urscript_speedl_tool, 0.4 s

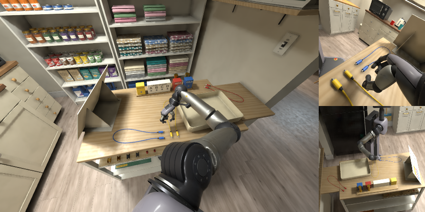R 51 546 346, 12 93 -36, -95 0 -32, 13, tips 14 22 90, 15 57 91, 5 37 62, -8 34 56. Base. Head -58 49. Camera 1472, 0 75 66, 100 0 0

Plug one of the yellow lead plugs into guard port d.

speedl(in_tool([0.018, -0.042, 0.093, -0.16, 0.18, 0.36]), a=5)
rq_move(214)
set_thumb([0.000, 0.000, 0.000])
set_index([0.000, 0.000, 0.000])
set_middle([0.000, 0.000, 0.000])
set_ring([0.000, 0.000, 0.000])
set_base([0.000, 0.000, 0.000])
set_head([0.00, 0.00])
